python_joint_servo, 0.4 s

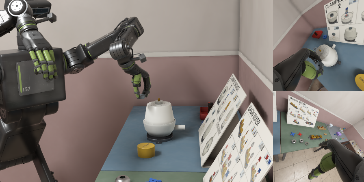R joints 112 37 -74 93 -101 97 -127, 520 -159 375, 0 0 -100, 100 0 0, 96, tips 15 -12 123, 21 106 124, 4 106 125, -13 107 122, -28 104 102. L joints 128 41 -125 105 98 -109 151, 433 303 211, -1 -1 -100, 17 -99 0, 21, tips 15 -30 124, 23 -67 125, 5 -67 125, -11 -42 56, -22 -42 51. Torso joints 366. Base. Camera 1690 -722 586, -76 61 -22, 63 78 -4
right.servo_j([1.962, 0.648, -1.293, 1.619, -1.768, 1.701, -2.212])
right.gripper.move(0.096)
right.move_thumb(0.015, -0.012, 0.123)
right.move_index(0.021, 0.106, 0.124)
right.move_middle(0.004, 0.106, 0.125)
right.move_ring(-0.013, 0.107, 0.122)
right.move_little(-0.028, 0.104, 0.102)
left.servo_j([2.230, 0.713, -2.181, 1.828, 1.716, -1.900, 2.636])
left.gripper.move(0.021)
left.move_thumb(0.015, -0.030, 0.124)
left.move_index(0.023, -0.067, 0.125)
left.move_middle(0.005, -0.067, 0.125)
left.move_ring(-0.011, -0.042, 0.056)
left.move_little(-0.022, -0.042, 0.051)
torso.move(0.366)
base.move(0.000, 0.000, 0.000)

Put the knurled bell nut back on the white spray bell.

right.servo_j([1.962, 0.650, -1.292, 1.622, -1.767, 1.701, -2.211])
left.servo_j([2.210, 0.749, -2.322, 1.454, 1.934, -2.006, 2.937])
left.gripper.move(0.007)
left.move_thumb(0.016, -0.044, 0.120)
left.move_index(0.022, -0.059, 0.123)
left.move_middle(0.006, -0.059, 0.122)
left.move_ring(-0.011, -0.043, 0.056)
